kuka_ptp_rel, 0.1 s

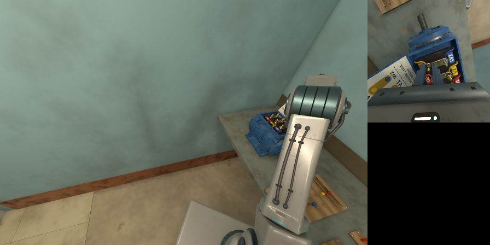R joints -3 46 -27 70 20 68 135, 671 -131 206, 0 0 -100, -35 94 0, 14. Torso joints 546. Base. Camera -2 181 750, 64 26 -73, 38 -92 0

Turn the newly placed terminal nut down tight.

PTP_REL {A1 -0.01, A2 0.11, A3 -0.17, A4 -0.14, A5 0.26, A6 0.20, A7 1.02}
GRIP(0.0)
